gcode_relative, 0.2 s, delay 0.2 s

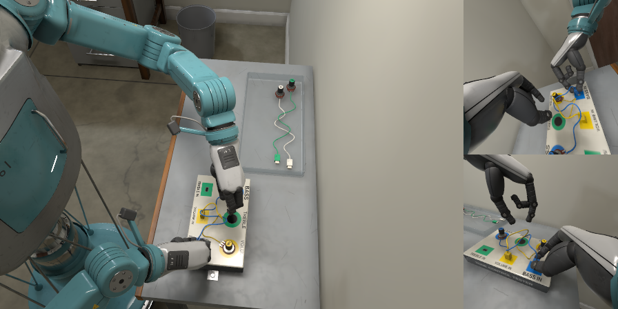R 465 -9 64, -2 56 -83, 99 10 4, 0, tips 16 35 124, 16 54 126, 7 45 62. L 508 67 121, 3 -16 -99, -59 80 -14, 13, tips 15 -27 124, 15 -67 125, 6 -43 74. Base. Camera 605 -290 839, -13 55 -83, 97 23 0

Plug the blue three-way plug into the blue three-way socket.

T1 G91 G1 X-0.7 Y-0.1 Z-2.0
T1 M100 (thumb) -1.3 -0.4 -0.7
T2 G91 G1 X0.0 Y0.0 Z0.0 A-0.4 B-0.4 C0.1 S12.6
